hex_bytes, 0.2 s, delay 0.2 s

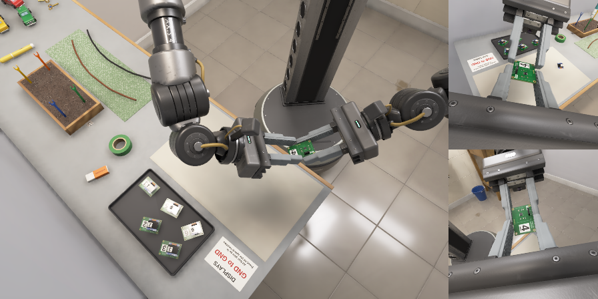R 114 525 260, 92 38 10, 16 -11 -98, 34. L 146 535 264, -90 40 -19, -17 10 98, 34. Camera 1556, -4 89 45, 100 4 0

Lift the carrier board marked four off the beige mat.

8057FB7FE7F17FE807958800800800800800800FFF
